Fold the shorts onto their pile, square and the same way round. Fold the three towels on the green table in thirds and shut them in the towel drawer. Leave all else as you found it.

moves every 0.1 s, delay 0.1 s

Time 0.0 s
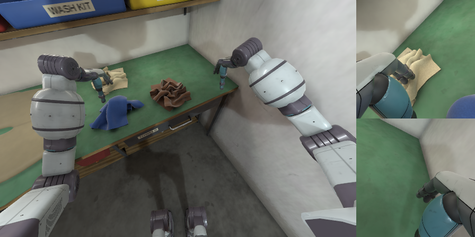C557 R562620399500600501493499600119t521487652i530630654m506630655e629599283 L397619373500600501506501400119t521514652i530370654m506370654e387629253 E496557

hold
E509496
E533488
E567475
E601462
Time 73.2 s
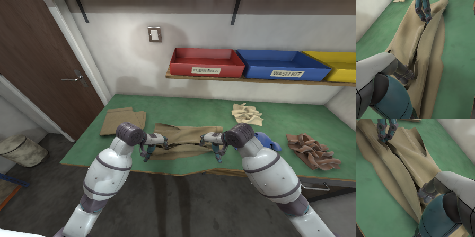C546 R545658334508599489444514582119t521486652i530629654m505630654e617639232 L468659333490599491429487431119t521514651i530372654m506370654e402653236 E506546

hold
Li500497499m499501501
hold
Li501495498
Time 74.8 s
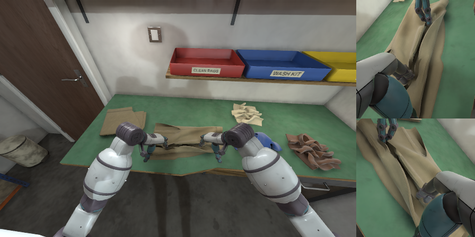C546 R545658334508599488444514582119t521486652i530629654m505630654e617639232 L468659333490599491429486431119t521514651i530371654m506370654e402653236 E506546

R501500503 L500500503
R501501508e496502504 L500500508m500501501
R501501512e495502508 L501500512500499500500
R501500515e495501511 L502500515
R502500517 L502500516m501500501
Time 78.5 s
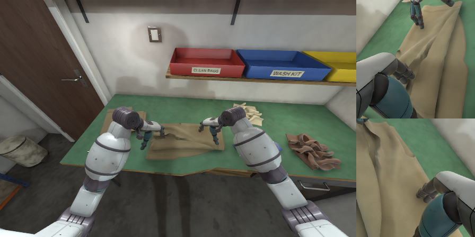C545 R548659363508599489444514582119t521486652i530629654m505630654e609636253 L462649345490599490429486431119t521514651i530370653m506369654e403650251 E506546

hold
hold
hold
L500500500
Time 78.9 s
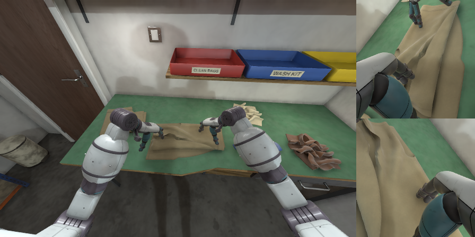C546 R548659363508599489444514582119t521486652i530629654m505630654e609636253 L461649344489599490429485431119t521514652i530370653m506369654e401650249 E506546

hold
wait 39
R497489501
R493479501499499500500
R486478502 L500499500501500499500
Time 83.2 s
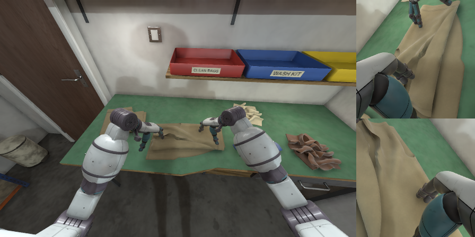C546 R548657363508599489444514582119t521486652i530629654m505630654e609636254 L461649344489599490429485431119t521514652i530370653m506369654e401650249 E506546

R479485502
R470490502 L500501499
R463492502
R456495502 L499501500
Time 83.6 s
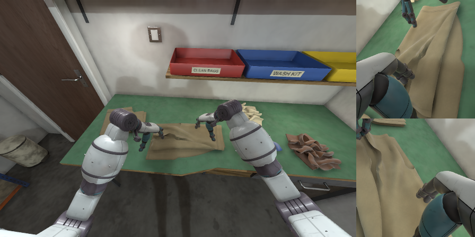C546 R539650364508599488444514581119t521486652i530629654m505630654e605635260 L461649344490599491429486431119t521514652i530370653m506369654e401650249 E506546

R452495503 L499501500
R450497502 L499502499
R450497502 L500502498
R453497502 L500502498
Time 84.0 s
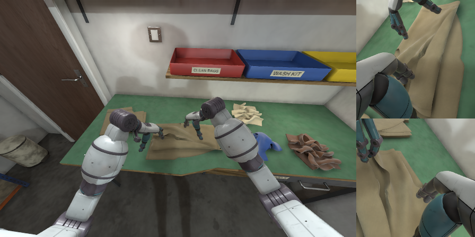C546 R519648365508599488444515581119t521486652i530629654m505630654e592637268 L461649343490599490429486431119t521514652i530370653m506369654e401650248 E506546

R457499503 L500503498
R464502503 L499504497
R472505502 L499505496
R482510501 L499505496
